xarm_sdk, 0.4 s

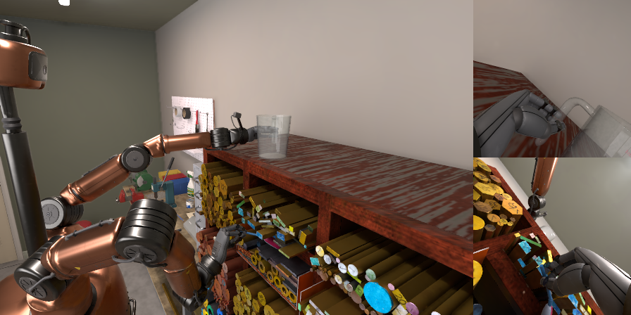R 509 -256 453, 100 6 -2, 1 16 99, 0, tips 13 33 104, 21 46 105, 6 44 105, -8 37 47. L 771 -71 722, 69 -72 4, -73 -69 -1, 4, tips 12 -29 105, 18 -46 105, 3 -45 105, -11 -45 103. Camera 126 -869 874, 49 83 -25, 86 -51 0
right.set_servo_cartesian([509.1, -255.7, 452.6, 91.3, 9.0, 93.9])
right.set_gripper_position(0)
right.move_thumb(12.7, 32.5, 104.2)
right.move_index(20.7, 46.2, 105.4)
right.move_middle(5.6, 43.9, 105.1)
right.move_ring(-8.3, 36.5, 47.2)
left.set_servo_cartesian([771.4, -71.0, 721.5, -10.3, -87.7, 143.8])
left.set_gripper_position(41)
left.move_thumb(12.4, -29.2, 105.4)
left.move_index(17.5, -46.3, 105.4)
left.move_middle(2.6, -45.0, 105.0)
left.move_ring(-10.7, -45.1, 103.2)

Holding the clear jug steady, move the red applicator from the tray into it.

right.set_servo_cartesian([483.3, -268.7, 459.1, 91.7, 5.3, 94.4])
right.move_thumb(15.7, 44.5, 100.2)
right.move_index(18.6, 38.3, 102.3)
right.move_middle(4.3, 37.2, 101.9)
right.move_ring(-8.3, 36.6, 47.2)
left.set_servo_cartesian([771.4, -70.7, 721.5, -8.3, -87.7, 141.7])
left.set_gripper_position(0)
left.move_thumb(13.6, -43.8, 100.1)
left.move_index(17.8, -42.3, 104.2)
left.move_middle(3.5, -38.2, 101.5)
left.move_ring(-10.3, -43.2, 102.3)
